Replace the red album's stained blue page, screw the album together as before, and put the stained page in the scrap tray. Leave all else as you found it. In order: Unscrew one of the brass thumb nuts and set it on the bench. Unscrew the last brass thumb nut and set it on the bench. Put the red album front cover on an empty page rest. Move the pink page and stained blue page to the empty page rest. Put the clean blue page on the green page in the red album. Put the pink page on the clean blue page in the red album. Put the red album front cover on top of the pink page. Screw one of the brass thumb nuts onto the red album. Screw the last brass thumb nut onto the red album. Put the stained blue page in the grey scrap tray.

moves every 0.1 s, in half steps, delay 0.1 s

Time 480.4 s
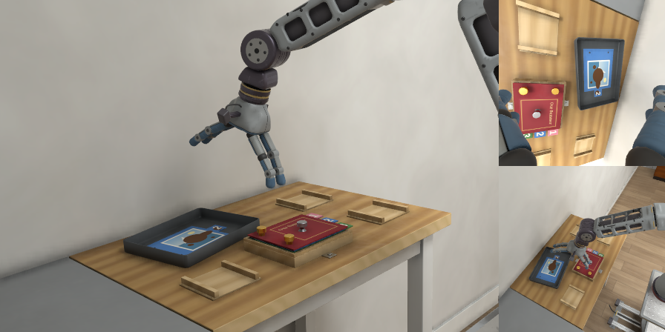C513 R486572557469594517426465557126t518399627i518602629m482601629r482398629e584482505

hold
hold
hold
hold
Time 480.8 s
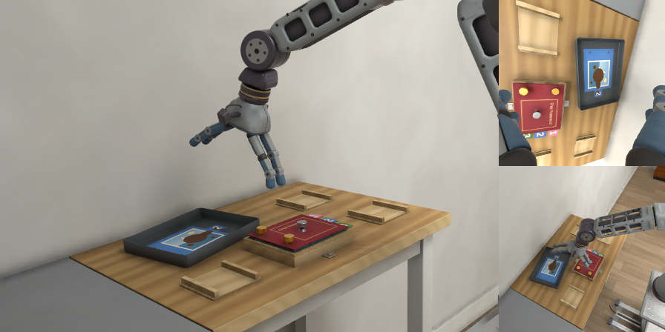C513 R485572557470594517425466557126t518399627i518602629m482601629r482399629e584482505

hold
hold
hold
hold
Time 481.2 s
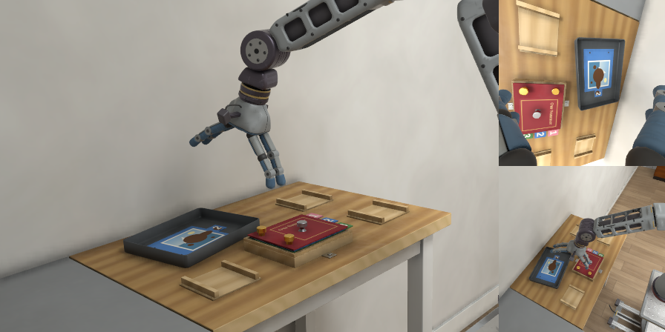C513 R485572557470594517425466557126t518399627i518602629m482601629r482399629e584482505

done
